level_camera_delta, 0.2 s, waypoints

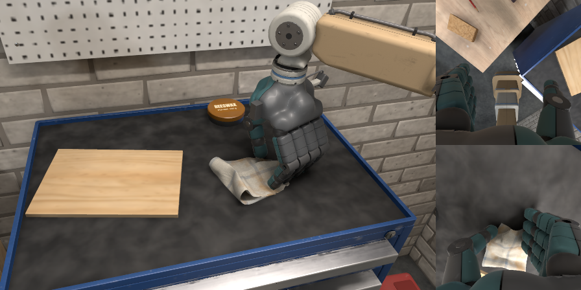R 132 469 576, 0 100 0, 62 0 -79, 57, tips 0 -38 179, 43 45 183, 14 45 183, -14 45 183, -43 45 183. L -354 323 237, 0 100 0, 50 0 87, 156, tips 0 97 180, 43 -93 183, 14 -93 183, -14 -93 183, -43 -93 183. Camera 1456, 2 61 79, 100 -4 0

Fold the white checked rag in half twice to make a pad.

R500502500501500500497t500500501i500496500m500496500r500496500l500496500 L500500500500500500500
